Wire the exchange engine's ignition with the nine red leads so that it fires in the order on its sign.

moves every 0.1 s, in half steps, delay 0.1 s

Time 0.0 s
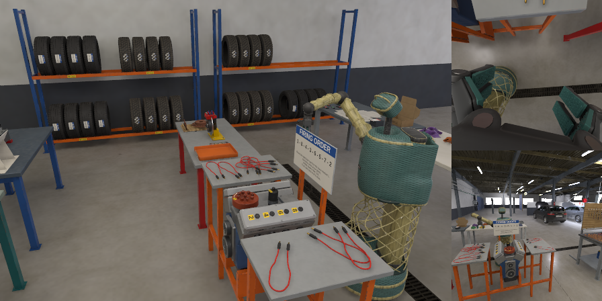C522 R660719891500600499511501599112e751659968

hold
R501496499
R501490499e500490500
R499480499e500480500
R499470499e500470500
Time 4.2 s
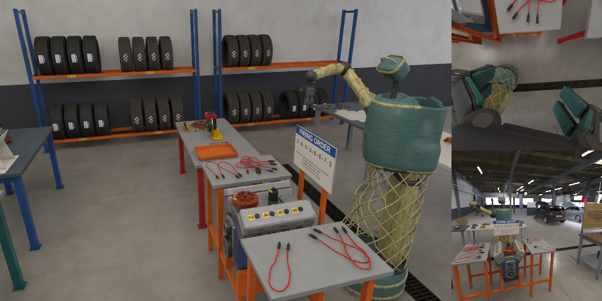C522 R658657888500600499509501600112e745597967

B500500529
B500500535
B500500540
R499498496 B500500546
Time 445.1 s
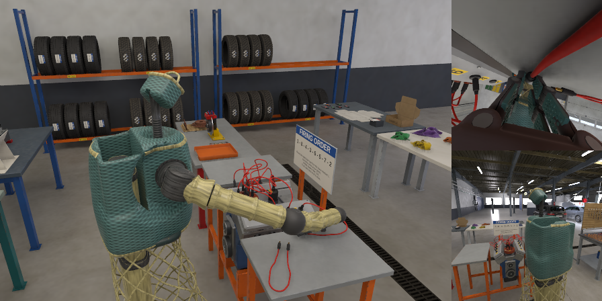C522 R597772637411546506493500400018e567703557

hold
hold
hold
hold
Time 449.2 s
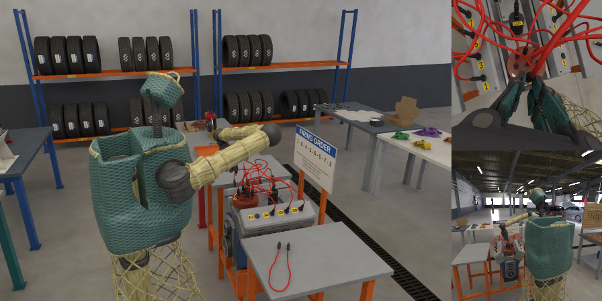C522 R508719725536593489475498403015e550631636

R513578502500500492500
R518564496500500492500
R517550495502500493500
R513532496501500496500
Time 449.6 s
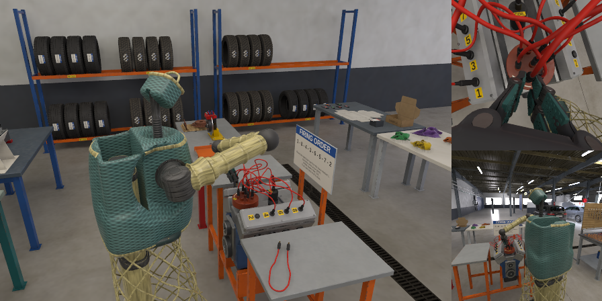C522 R510737726543590489474500403015e548640642

R509518497500500497500
R504508499
hold
hold
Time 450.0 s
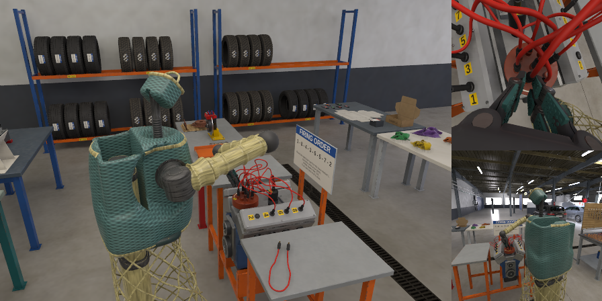C522 R512741726544589489474501403015e548641642

hold
R500506500
R500516500
R500522500499500499500
R500524500
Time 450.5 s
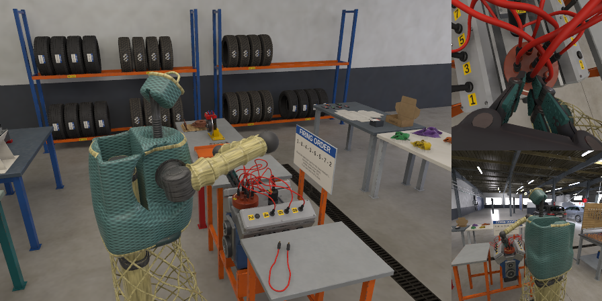C522 R512743725544589489474501403015e548642643

R499522501
R500520500
R503514500
R503508500
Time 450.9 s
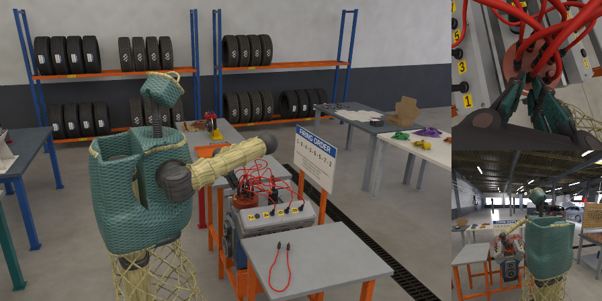C522 R512748726545589488474500403015e547645644

R504506499
R504508499
R507510499e506512494
R506512500
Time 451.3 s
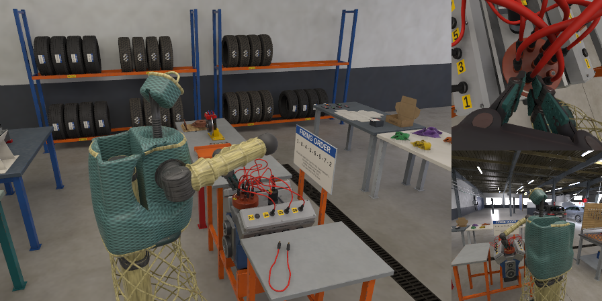C522 R512748726545589488474500403015e547646644

R504516499
R504520499
hold
R503508500
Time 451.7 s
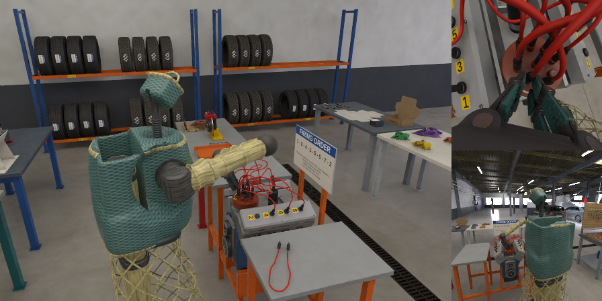C522 R512750726545589488474500403015e547648644

hold
hold
hold
R501514501500510500500
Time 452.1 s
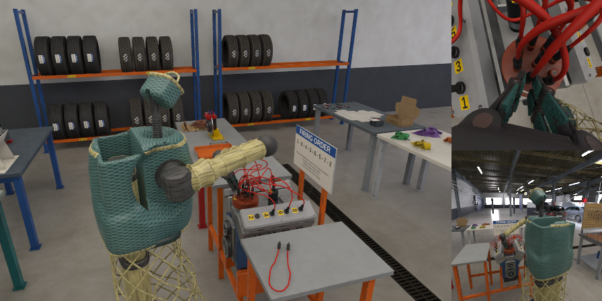C522 R512750726545589488474500403015e547648644

R503524503500520500500
R503528503501522501500
R503534503500514503500
R501536496501476504500
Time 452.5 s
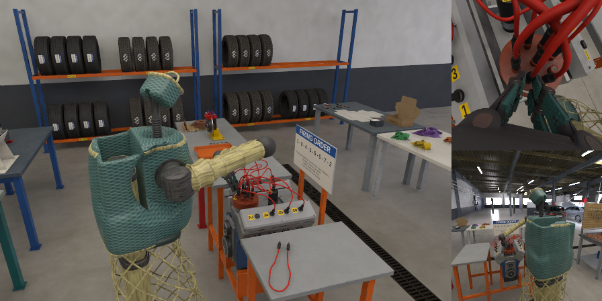C522 R512752726544588482461500408015e545651647

R500534489500444506500
R503534497501486507500
R507532507500538508500
R503532503500510508500e510532490
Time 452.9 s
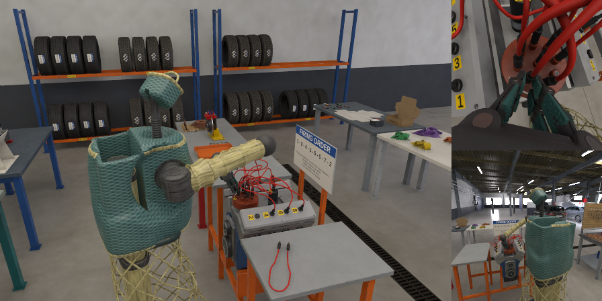C522 R512753726546587484468500405015e545649648

R502532493503460509500
R503532497503490509500
R507532507503538509500
R503532503500510508500
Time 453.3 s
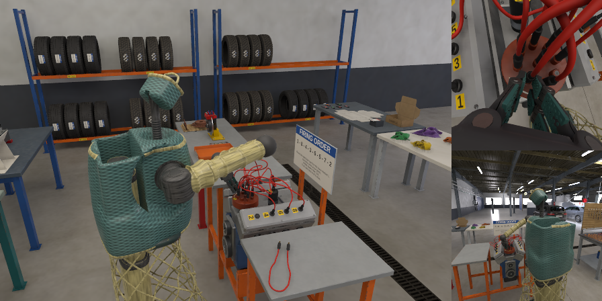C522 R512753726546587484467500405015e545650647

R502532493503460509500
R503532497504488510500
R506532509503540509500e501550507
R504532507498530507500
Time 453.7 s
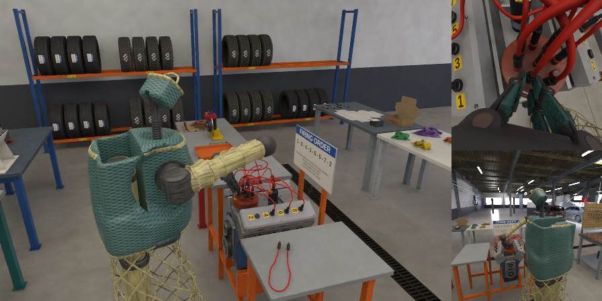C522 R512753726547587488473501404015e546648646

R501530499501488507500
R501518496504476510500
R503506497
R503498500
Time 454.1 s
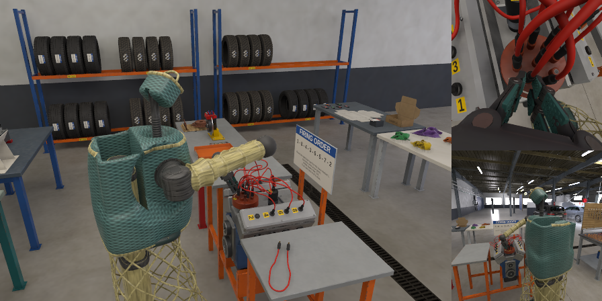C522 R512753725546588488474500404015e546649646

R501492501
R500490500
hold
hold
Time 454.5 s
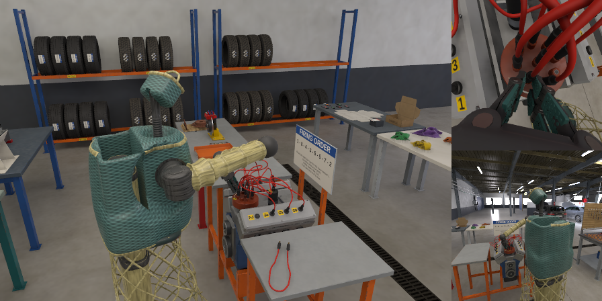C522 R512753725544589488474500403015e547649644

hold
hold
R501500501501510499500
R501508504501520499500
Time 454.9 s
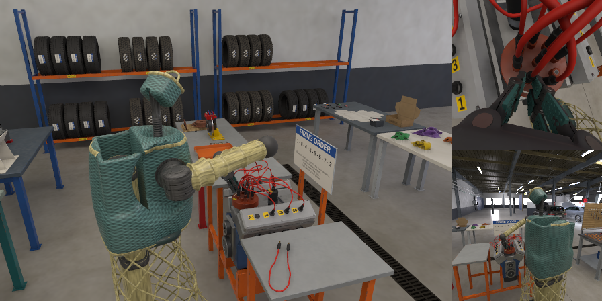C522 R512753726544589487473499404015e547649644

R501518504501524499500
R503526503503516500500
R501532496503474503500
R499536490501444504500
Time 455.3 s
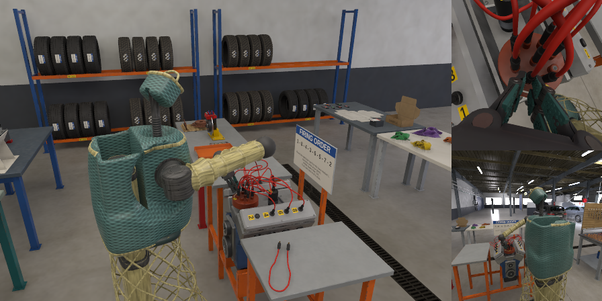C522 R512753726546587485468501405015e546650647

R503536497501486507500
R506536506500538508500
R504536501500510508500e509532492
R502536493503460509500e525512471
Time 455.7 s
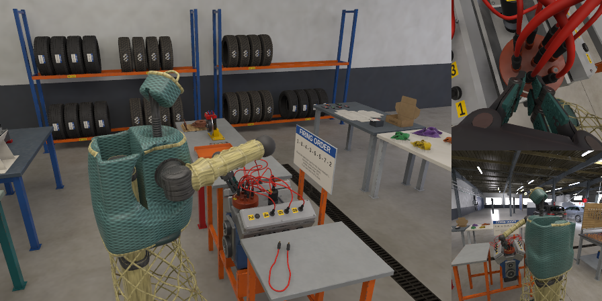C522 R512753726547587483466500406015e545649648

R503534497503488509500
R507534507501538510500
R503534503500510508500
R502534493503460509500
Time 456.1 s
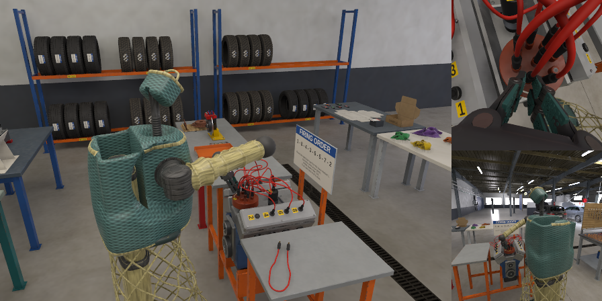C522 R512753726547587484469499405015e545650647

R503534497504488510500
R506534509503540509500
R504534507498530507500e501542501
R501532499501488507500
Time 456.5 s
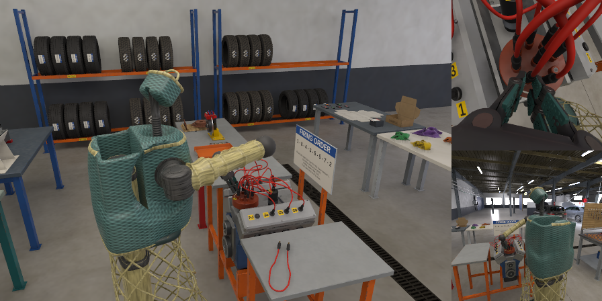C522 R512753726546587481463499407015e545650648

R501522496506476509500
R501510496503486509500
R503500500
R501494501
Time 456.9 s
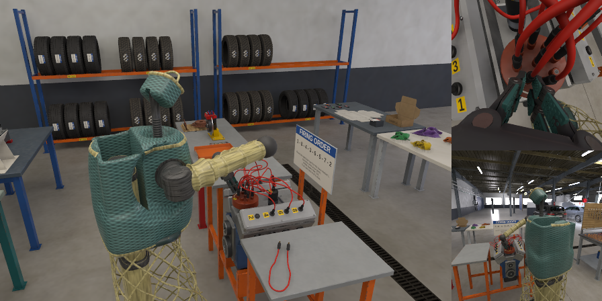C522 R512753725546588488473500404015e546650646

hold
R500494500
hold
hold
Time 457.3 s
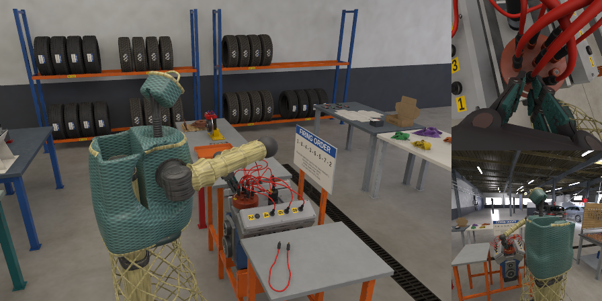C522 R512753726544589487474499404015e547649645

R500494500501500501513
hold
hold
hold
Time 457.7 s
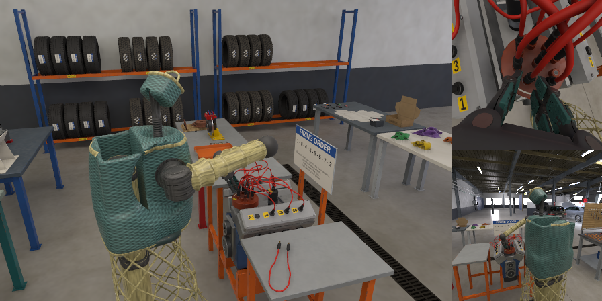C522 R512752726544589488474500404028e548649644

hold
hold
hold
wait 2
R496492501
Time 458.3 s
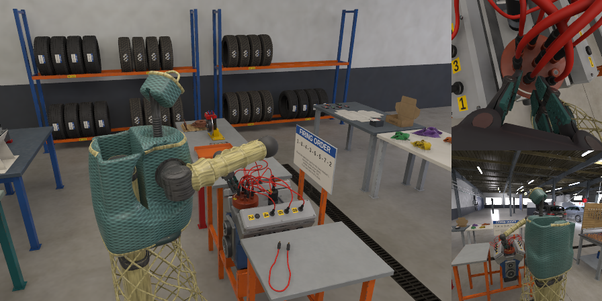C522 R512752725544589488474500404028e548649644

R489480503
R480460505
R472444508
R463428508
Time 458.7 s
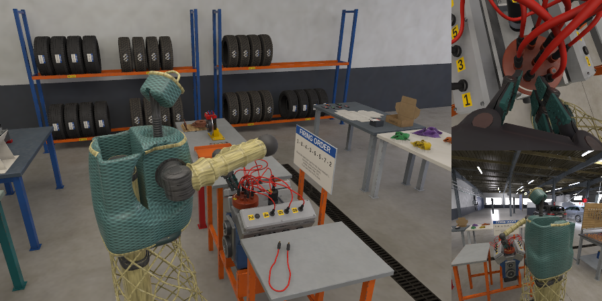C522 R510747726544589488474500404028e547646645

R459418509
R465412507e489454503
R475406500501500499500e493454496
R493400490501502499500
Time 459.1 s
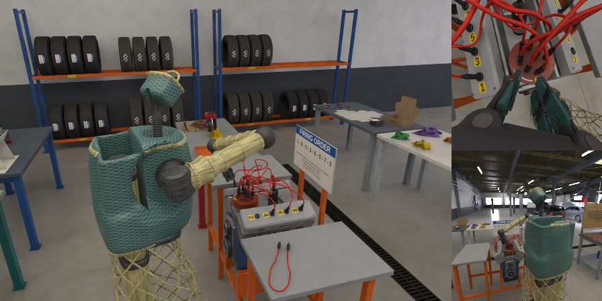C522 R502730728544589488474500403028e544637646

R509396478503502500500
R523392469503502500500
R536392462503504500500
R543396458504504499500e527446427
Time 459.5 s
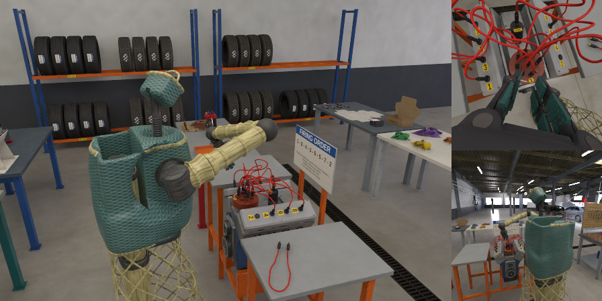C522 R504705723544589490473503404028e547620634

R547408454504504499500
R555430444506506500500
R563452436508508500500
R573476426511508500500
